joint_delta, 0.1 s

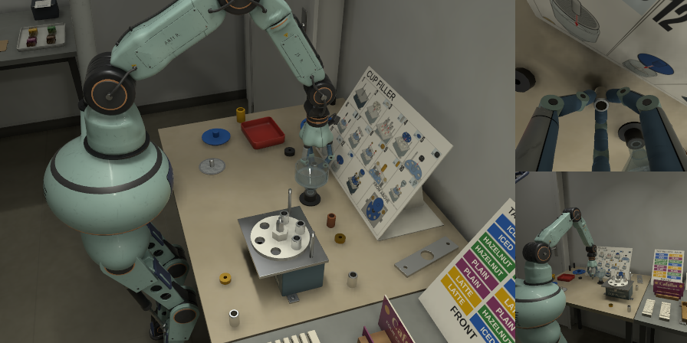R joints 7 45 99 1 30 83, 504 -63 832, 0 0 -100, -1 -100 0, 16, tips 0 -16 145, 15 8 146, -13 8 145. Torso joints 307. Base. Camera 25 -1126 1727, 22 75 -62, 96 -29 -2

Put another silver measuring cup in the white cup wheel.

R500500500500500500485t500512494i485491491m515491491 B500500500
